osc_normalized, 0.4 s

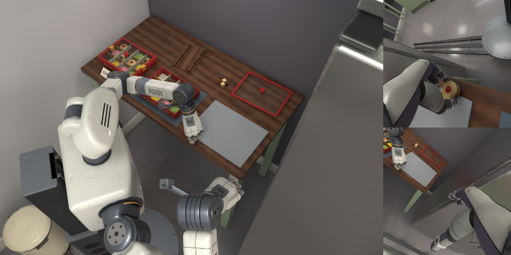R 320 -230 401, 0 0 -100, 82 57 0, 96, tips 15 -12 123, 21 106 124, 4 106 125, -13 107 122, -28 104 102. L 404 211 30, 21 12 -97, 18 97 16, 23, tips 15 -20 124, 15 -73 126, 6 -43 69, -10 -40 61, -21 -40 55. Base. Camera 166 -507 1238, 17 52 -83, 94 -33 -1

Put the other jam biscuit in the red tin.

[0.000, 0.000, 0.000, 0.000, 0.000, 0.000, -1.00, 0.000, 0.000, 0.000, 0.000, 0.000, 0.000, 0.000, 0.000, 0.000, 0.000, 0.000, 0.000, 0.000, 0.000, 0.000, -0.023, 0.321, 0.288, -0.032, 0.060, 0.000, 0.84, 0.000, 0.000, 0.000, 0.000, 0.000, 0.000, 0.000, -0.007, -0.012, 0.001, -0.007, -0.007, 0.000, 0.000, 0.000, 0.000, 0.000, 0.000]
